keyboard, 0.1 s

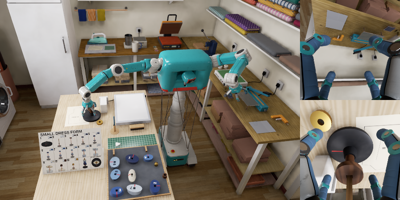R -440 1142 1366, -1 98 21, -79 -14 60, 112, tips 0 -63 123, 62 0 123, 0 62 123, -62 0 123. L 665 881 1291, 55 77 32, -83 44 34, 84, tips 0 48 123, 49 0 123, 0 -49 123, -49 0 123. Base. Camera 1257, 2 60 80, 100 -4 0

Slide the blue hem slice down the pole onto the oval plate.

R> d5 r8 s15 q1 z2
